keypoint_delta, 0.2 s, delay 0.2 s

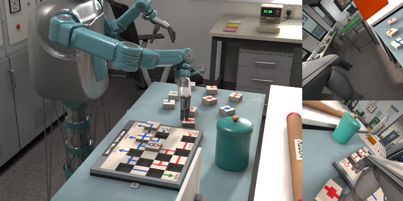R 140 712 1565, 0 100 0, -7 0 -100, 82, tips 16 -2 124, 21 95 125, 4 96 125. L 65 607 2261, 0 100 0, -99 0 -14, 96, tips 15 12 123, 21 -106 124, 4 -106 125. Base. Camera 789, 0 39 92, 100 -1 0

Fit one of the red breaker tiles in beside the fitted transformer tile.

R516511527498499504503499495t500500500i500500500m500500500 L500500500499501500499501500 B500500500
